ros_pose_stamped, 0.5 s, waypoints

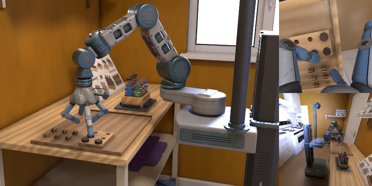R 496 249 884, 0 0 -100, 82 57 0, 38, tips 0 -29 128, 124 0 138, 0 28 127, -124 0 138. Base. Camera -69 1365 1331, 29 -93 -25, -95 -30 1
pose: {position: {x: 0.4957, y: 0.2486, z: 0.8844}, orientation: {x: -0.461, y: -0.887, z: 0.001, w: 0.001}}
gripper: {position: 0.0381}
thumb: {thumb_x: 0.0000, thumb_y: -0.0286, thumb_z: 0.1277}
index: {index_x: 0.1240, index_y: 0.0000, index_z: 0.1382}
middle: {middle_x: 0.0000, middle_y: 0.0285, middle_z: 0.1272}
ring: {ring_x: -0.1237, ring_y: 0.0000, ring_z: 0.1385}
base: {forward: 0.0000, left: 0.0000, turn_left: 0.000}

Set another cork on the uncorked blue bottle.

pose: {position: {x: 0.4960, y: 0.2533, z: 0.8087}, orientation: {x: -0.469, y: -0.883, z: -0.003, w: -0.001}}
gripper: {position: 0.0379}
thumb: {thumb_x: 0.0000, thumb_y: -0.0280, thumb_z: 0.1276}
index: {index_x: 0.1245, index_y: 0.0000, index_z: 0.1381}
middle: {middle_x: 0.0000, middle_y: 0.0286, middle_z: 0.1271}
ring: {ring_x: -0.1242, ring_y: 0.0000, ring_z: 0.1384}
base: {forward: 0.0001, left: 0.0000, turn_left: 0.000}
